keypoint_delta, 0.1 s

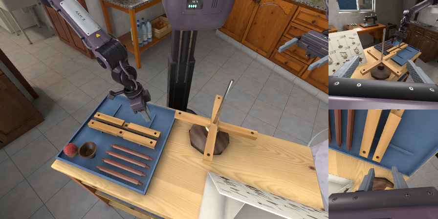R -63 552 428, 32 94 -8, -12 12 99, 40. L 471 329 518, -87 26 -41, -43 0 90, 110. Base. Camera 690, 1 77 64, 100 -1 0

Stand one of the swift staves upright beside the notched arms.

R445517470502496493524492494 L500500500 B500500500
